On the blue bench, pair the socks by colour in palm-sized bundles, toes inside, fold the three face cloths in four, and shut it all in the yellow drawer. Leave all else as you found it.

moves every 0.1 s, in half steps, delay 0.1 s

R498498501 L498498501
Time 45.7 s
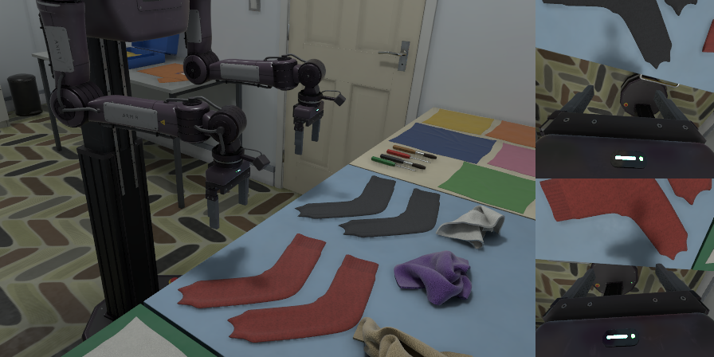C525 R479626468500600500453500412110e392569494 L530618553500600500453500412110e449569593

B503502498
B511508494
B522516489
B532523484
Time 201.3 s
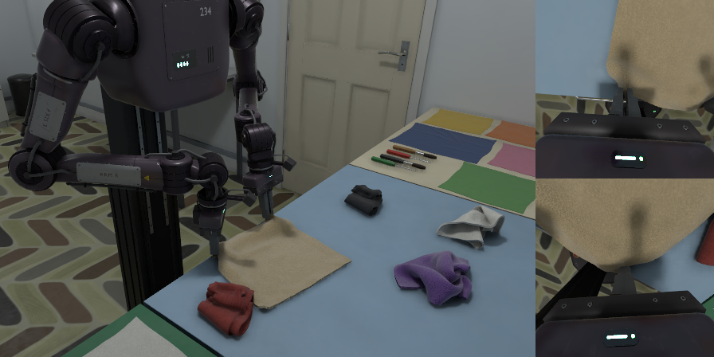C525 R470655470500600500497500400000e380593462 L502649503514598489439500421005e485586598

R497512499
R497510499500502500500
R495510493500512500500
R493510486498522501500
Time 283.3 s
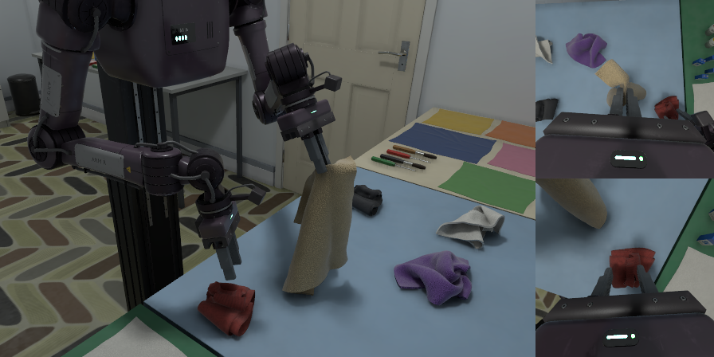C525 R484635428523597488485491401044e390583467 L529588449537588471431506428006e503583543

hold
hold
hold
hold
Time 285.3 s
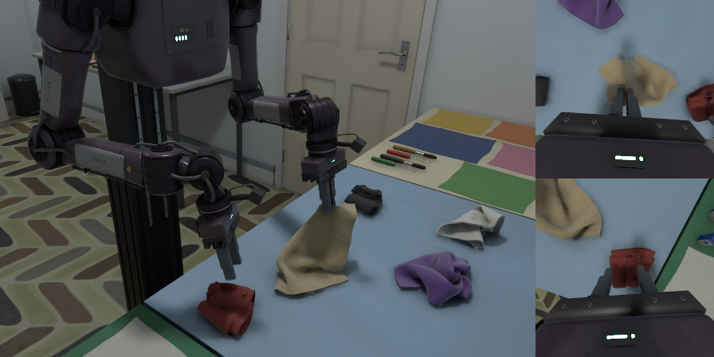C525 R484635428523597488485491401044e390583467 L537623470516598487435501424006e485587554

L519542543506498505500
L519542543506498505500
L519544543505498507500
L521544541505498507500
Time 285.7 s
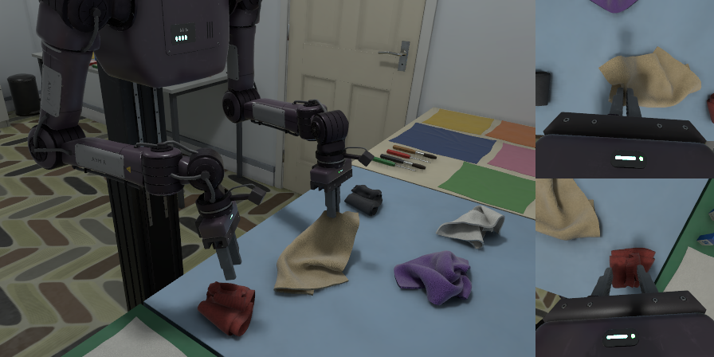C525 R484635428523597488485491401044e390583467 L541633479511599492437500423006e482587555

L519544543506498505500
L520544544505498507500
L522544546505496507500
L520544544506498505500
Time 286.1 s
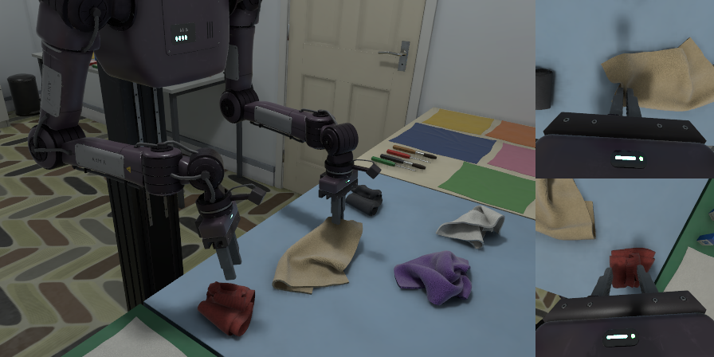C525 R484635428523597488485491401044e390583467 L546643489505600495438500422006e480587555

L523544545506498505500
L522540543505498507500
L512524525503498505500
L503506508
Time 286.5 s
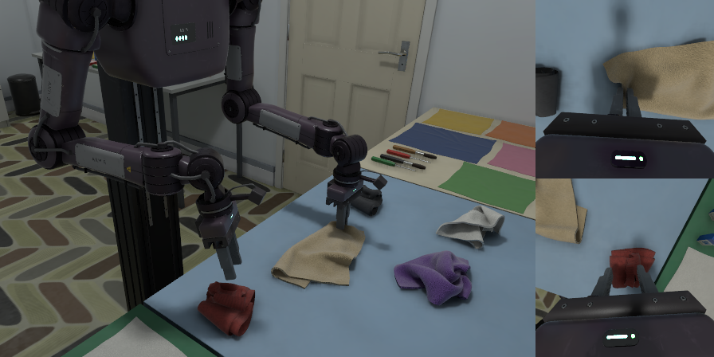C525 R484635428523597488485491401044e390583467 L551652498500600499439500421006e481587555

hold
hold
hold
hold
R530496511501504502508
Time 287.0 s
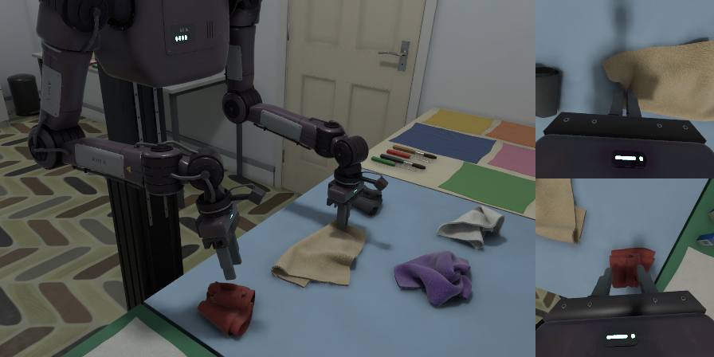C525 R484635428523597488485491401044e390583467 L551653498500600500439500421006e482587554

R561496522502508503515
R573494525504510502500
R571494526504512502523
R570494528504512502500
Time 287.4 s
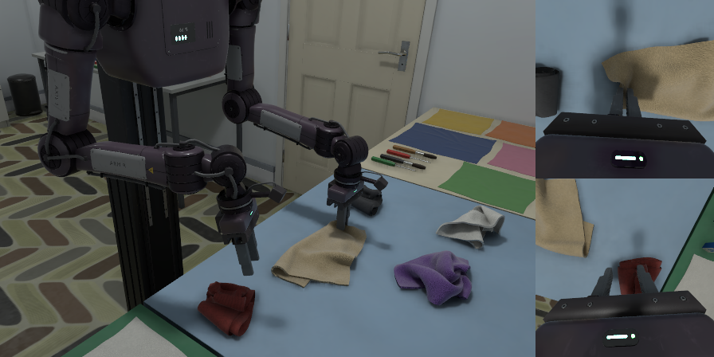C525 R495634432521597489480493402046e399586462 L551653498500600500439500421006e482587554

R569494526503510501514
R569494526503510501500
R569494526504512502507
R570494525506512501500
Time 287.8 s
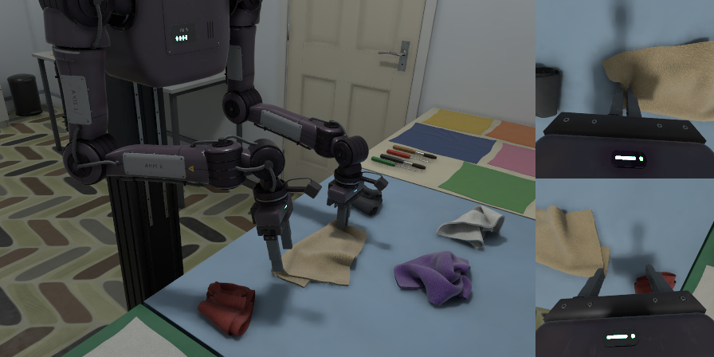C525 R511633437518598489472495404075e413587457 L551653498500600500439500421006e482587554

R570494525504510499508
R569494526503510501500
R562494523504510502500
R536496514503506501500
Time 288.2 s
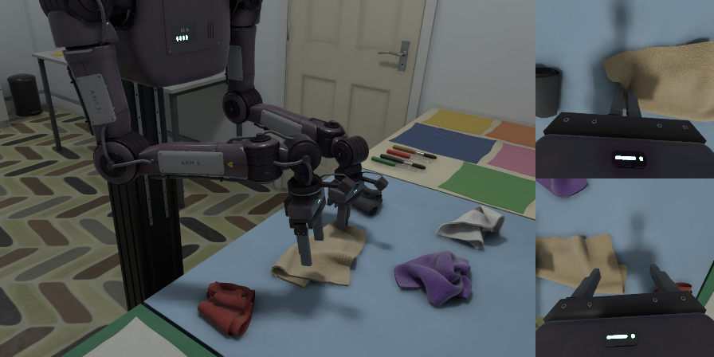C525 R527632443516598491464497407090e429585455 L551653498500600500439500421006e482587555

R511496505
hold
hold
R497500499
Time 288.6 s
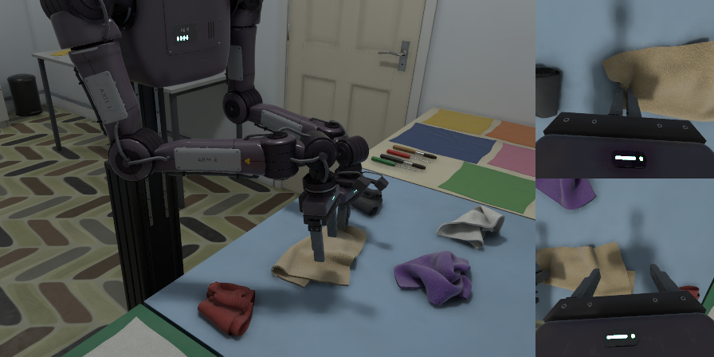C525 R532632445515598492461498408090e434584456 L551653498500600500439500421006e482587555

hold
R484500491500502500485 L499498503500500500509
R458498473498508501500 L501498504
R441498463498510501470 L499498503500500500524
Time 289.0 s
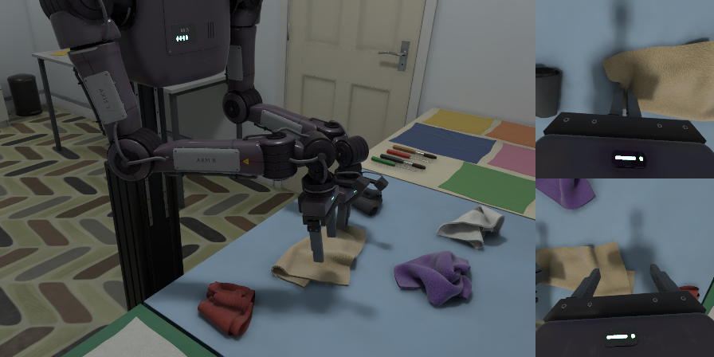C525 R531632444515598492461498408090e433584455 L551653498500600500439500421006e482587555

R438498462498510501500 L498498501
R436502464500510500468 L499492498498498497511
R435508465500510500500 L501482497497496495500
R435512469500508500491 L501472494495494493504
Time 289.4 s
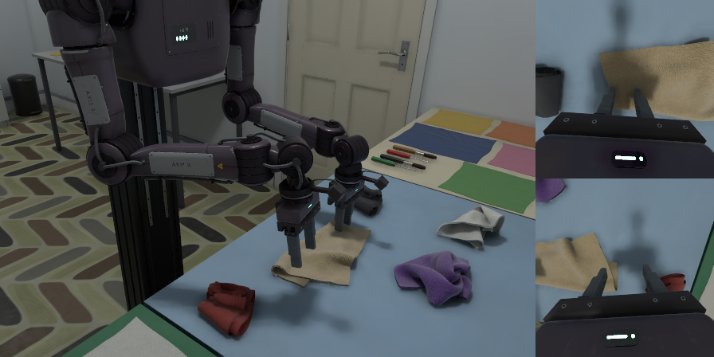C525 R518632436514598490454497411057e422586456 L552652498501600499440500420034e481587555

R435518469500508500500 L501462487493492493500
R443518476502508499494 L500460483493492493504
R457514483502508499500 L502468482495492493500
R474508491 L500480478497492495500
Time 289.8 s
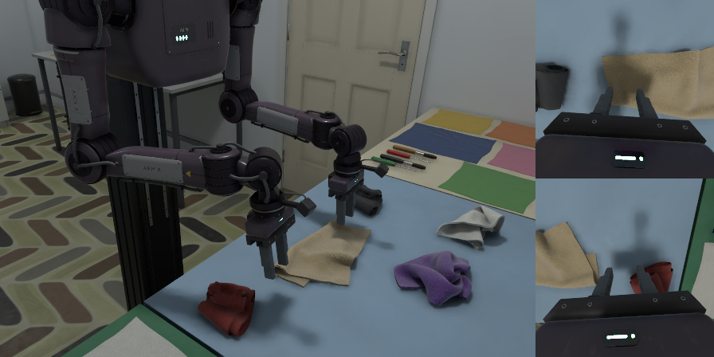C525 R504636429514598490448498415042e410587459 L552645496506600495444499417042e479587556

R491504497 L500490476496488498500
L497498468498486501500
L495500460498486501500
L490498454498486501500
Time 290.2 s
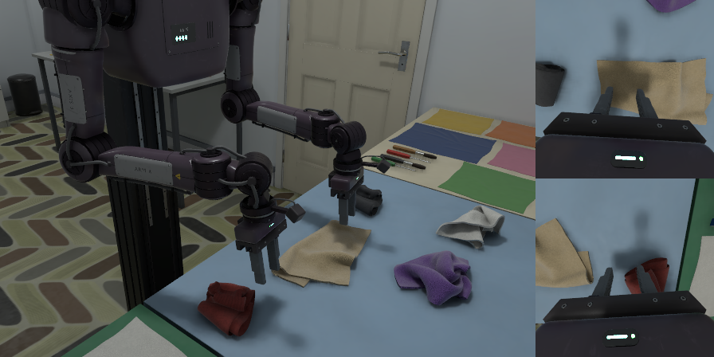C525 R501637428514599490446499416042e408587460 L552642490508599493452498413042e481587554

L487498449498486501500
L485498440498486501500
L482500435498484501500
L480500429498484501500
